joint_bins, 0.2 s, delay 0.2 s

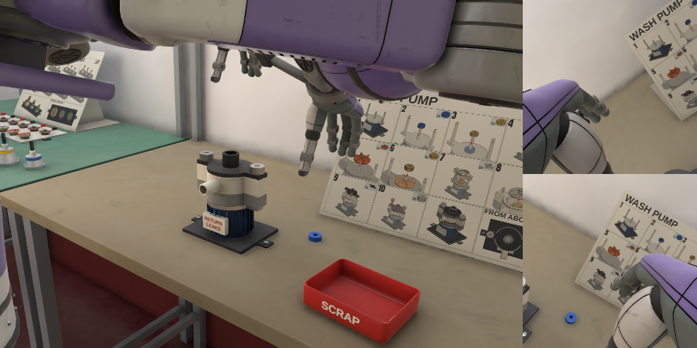R joints 88 68 -86 125 49 -57 67, 455 -197 200, 5 16 -99, 100 6 6, 96, tips 15 -12 123, 21 106 124, 4 106 125, -13 107 122. L joints 85 20 -58 103 42 -104 62, 511 22 306, 0 0 -100, -100 0 0, 96, tips 15 12 123, 21 -106 124, 4 -106 125, -13 -107 122. Torso joints 520. Base. Camera -167 -525 416, 77 55 -33, 59 -81 3

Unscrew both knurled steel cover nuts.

141 117 121 129 135 117 120 255 128 128 128 128 128 128 128 128 128 128 128 128 128 128 128 128 128 128 128 255 128 128 128 128 128 128 128 128 128 128 128 128 128 128 128 128
